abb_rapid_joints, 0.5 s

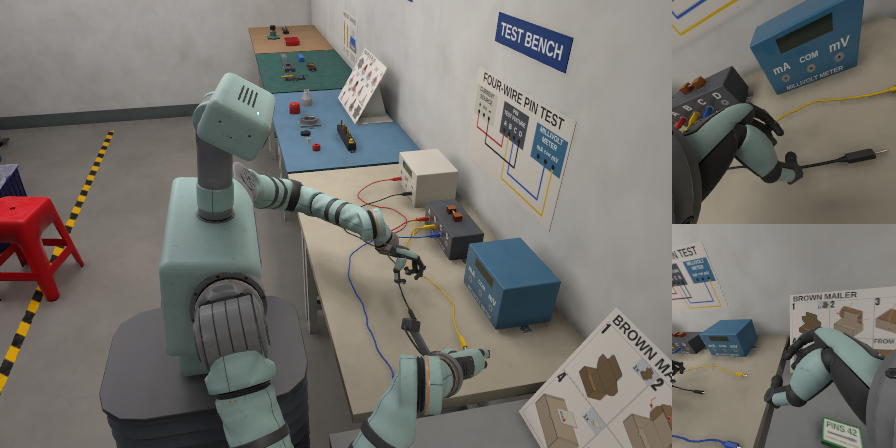R joints 12 42 21 133 99 -92 85, 419 -250 1055, 12 78 -61, 99 -15 0, 17, tips 14 19 90, 14 60 91, 6 37 62. L joints 39 54 -43 117 57 -86 112, 495 183 867, 4 -34 -94, -94 -32 8, 17, tips 13 -19 91, 14 -60 91, 5 -37 62. Torso joints 250. Base. Camera 97 -833 1709, 16 84 -52, 98 -20 -1
T_ROB_R: MoveAbsJ [11.7,42.4,21.5,133.4,99.2,-92.3,85.1], vmax, fine, tool0;
T_ROB_R: g_MoveTo 17.3;
T_ROB_R: Set_thumb [14.0,18.6,90.1];
T_ROB_R: Set_index [14.4,60.0,91.5];
T_ROB_R: Set_middle [5.6,37.0,61.8];
T_ROB_L: MoveAbsJ [38.5,53.9,-42.5,116.6,57.2,-86.1,111.5], vmax, fine, tool0;
T_ROB_L: g_MoveTo 17.1;
T_ROB_L: Set_thumb [13.4,-18.8,90.8];
T_ROB_L: Set_index [14.0,-60.0,91.3];
T_ROB_L: Set_middle [5.0,-36.9,62.2];
Set_torso [250.3];
Set_base [0.0,0.0,0.0];

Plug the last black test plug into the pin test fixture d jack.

T_ROB_R: MoveAbsJ [11.7,42.5,21.5,133.5,99.3,-92.3,85.2], vmax, fine, tool0;
T_ROB_R: g_MoveTo 17.4;
T_ROB_R: Set_thumb [14.1,18.6,90.0];
T_ROB_R: Set_middle [5.7,37.2,61.5];
T_ROB_L: MoveAbsJ [40.0,50.8,-48.9,116.1,52.9,-76.1,96.0], vmax, fine, tool0;
T_ROB_L: g_MoveTo 16.9;
T_ROB_L: Set_thumb [13.0,-18.0,90.9];
T_ROB_L: Set_index [13.7,-60.0,90.9];
T_ROB_L: Set_middle [5.0,-36.7,61.5];
